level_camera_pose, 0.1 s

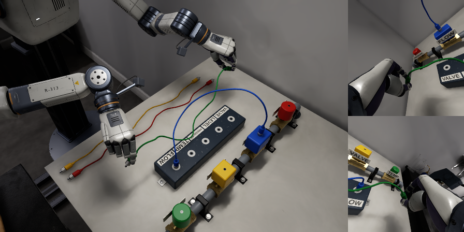R -119 638 391, 11 93 -34, 42 -36 -83, 3, tips 15 35 124, 15 61 126, 7 45 63, -10 43 56, -22 42 51. L 193 620 746, 39 92 6, -85 34 41, 3, tips 15 -34 124, 16 -60 125, 7 -45 63, -10 -43 56, -22 -42 51. Base. Camera 807, 0 76 64, 100 0 0
R470659348511593466542464417003t500500500i500500500m500500500r500500500l500500500 L548655437539592506415534541003t500500500i500500500m500500500r500500500l500500500 B500500500

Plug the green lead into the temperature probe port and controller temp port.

R472654345524592470532463413000t502512496i502487496 L544651427534594493412534531000t501488496i502511496
